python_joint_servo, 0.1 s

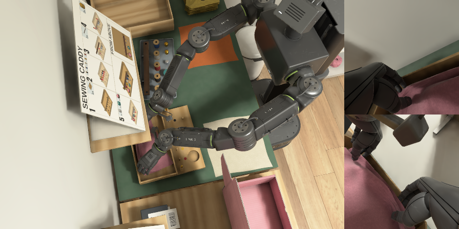R joints 83 -4 -104 41 -136 30 -118, 740 82 34, 36 12 -93, 88 29 38, 18, tips 13 24 105, 18 56 105, 3 55 105, -11 53 102, -24 56 93. L joints 94 22 -121 56 51 -48 88, 754 243 32, 25 12 -96, -87 -41 -28, 18, tips 13 -24 104, 18 -56 105, 4 -55 105, -11 -54 102, -24 -55 93. Torso joints 614. Base. Camera 674 594 1458, -7 -35 -93, -95 30 -4
right.servo_j([1.452, -0.070, -1.810, 0.716, -2.371, 0.522, -2.063])
right.gripper.move(0.018)
right.move_thumb(0.013, 0.024, 0.105)
right.move_index(0.018, 0.056, 0.105)
right.move_middle(0.003, 0.055, 0.105)
right.move_ring(-0.011, 0.053, 0.102)
right.move_little(-0.024, 0.056, 0.093)
left.servo_j([1.636, 0.383, -2.115, 0.975, 0.889, -0.846, 1.537])
left.gripper.move(0.018)
left.move_thumb(0.013, -0.024, 0.104)
left.move_index(0.018, -0.056, 0.105)
left.move_middle(0.004, -0.055, 0.105)
left.move_ring(-0.011, -0.054, 0.102)
left.move_little(-0.024, -0.055, 0.093)
torso.move(0.614)
base.move(0.000, 0.000, 0.000)

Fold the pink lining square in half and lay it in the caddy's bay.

right.servo_j([1.435, -0.058, -1.757, 0.736, -2.410, 0.545, -2.078])
right.gripper.move(0.023)
right.move_thumb(0.013, 0.021, 0.105)
right.move_index(0.018, 0.057, 0.105)
right.move_middle(0.003, 0.057, 0.105)
right.move_ring(-0.011, 0.056, 0.102)
right.move_little(-0.023, 0.058, 0.092)
left.servo_j([1.639, 0.389, -2.116, 0.988, 0.885, -0.850, 1.543])
left.gripper.move(0.023)
left.move_thumb(0.013, -0.022, 0.104)
left.move_index(0.017, -0.057, 0.105)
left.move_middle(0.004, -0.057, 0.105)
left.move_ring(-0.011, -0.057, 0.102)
left.move_little(-0.023, -0.058, 0.091)
